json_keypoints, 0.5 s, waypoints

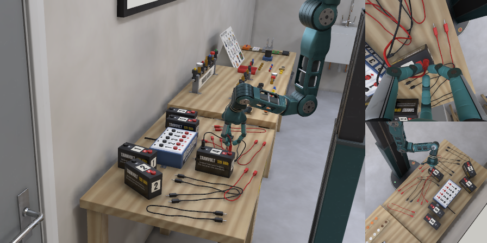R 325 84 153, 0 0 -100, -51 86 0, 17, tips 0 -19 152, 11 6 151, -16 9 152. Base. Camera 99 1633 888, 25 -89 -39, -95 -30 6
{"arm": {"points": [325.6, 83.8, 272.9, 334.6, 67.9, 152.9, 315.8, 99.9, 152.9], "thumb": [0.0, -18.7, 152.1], "index": [11.2, 6.5, 150.7], "middle": [-16.4, 9.4, 152.0]}, "base": [0.0, 0.0, 0.000]}

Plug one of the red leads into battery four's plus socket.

{"arm": {"points": [323.5, 83.7, 273.1, 334.3, 65.7, 153.1, 313.5, 101.2, 153.0], "thumb": [0.0, -18.9, 152.4], "index": [15.3, 9.1, 151.5], "middle": [-16.7, 9.7, 152.3]}, "base": [0.1, 0.0, 0.000]}
